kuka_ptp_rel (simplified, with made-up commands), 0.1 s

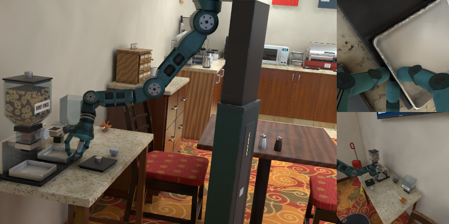R joints -37 27 55 35 -76 66, 451 343 33, 31 12 -94, 72 -67 15, 12, tips 0 -14 152, 13 8 152, -11 7 151. Torso joints 722. Base. Camera -578 1449 585, 46 -86 -22, -87 -49 8

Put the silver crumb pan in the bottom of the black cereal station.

GRIP(10.7)
SET_thumb({thumb_x 0.0, thumb_y 5.5, thumb_z -2.7})
SET_index({index_x -4.4, index_y -1.6, index_z -2.0})
SET_middle({middle_x 5.9, middle_y -2.8, middle_z -2.6})
